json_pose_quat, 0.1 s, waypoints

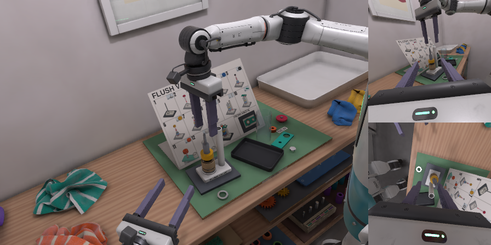R 511 -3 240, 0 0 -100, 93 -37 0, 56. L 502 191 177, 15 -99 0, -99 -15 0, 75. Base. Camera 162 523 682, 53 -65 -55, -83 -54 -15
{"right": {"position": [0.511, -0.003, 0.240], "rotation": [0.002, -0.828, -0.561, 0.000], "gripper": 0.056}, "left": {"position": [0.502, 0.191, 0.177], "rotation": [0.459, 0.538, -0.462, 0.536], "gripper": 0.075}, "base": [0.000, 0.000, 0.000]}

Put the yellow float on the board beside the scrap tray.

{"right": {"position": [0.530, -0.017, 0.230], "rotation": [0.002, -0.861, -0.508, 0.000]}, "left": {"position": [0.501, 0.191, 0.176], "rotation": [0.458, 0.538, -0.463, 0.535]}, "base": [0.000, 0.000, -0.001]}
